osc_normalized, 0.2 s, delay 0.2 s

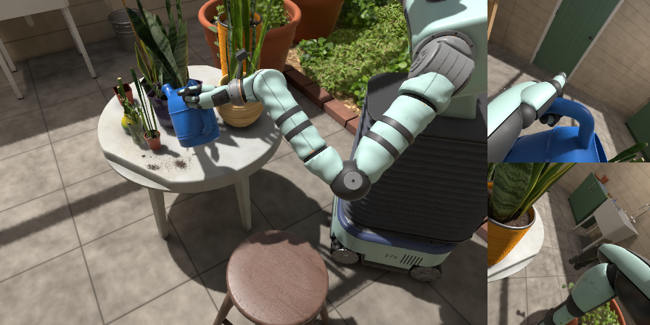R 562 -393 961, 0 0 -100, 100 0 0, 81, tips 13 -10 103, 18 89 104, 3 90 105. L 700 315 874, 87 -43 -25, -42 -90 12, 0, tips 45 -84 66, 18 -42 70, 4 -41 59. Camera 385 978 1366, 18 -67 -72, -97 -25 -1

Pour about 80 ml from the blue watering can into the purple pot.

[0.000, 0.000, 0.000, 0.000, 0.000, 0.000, -1.00, 0.000, 0.000, 0.000, 0.000, 0.000, 0.000, 0.000, 0.000, 0.000, 0.000, 0.000, 0.000, 0.000, 0.000, 0.000, 1.00, 0.000, 0.000, 0.000, 0.000, 0.000, 0.000, 0.000, 0.000, 0.000]
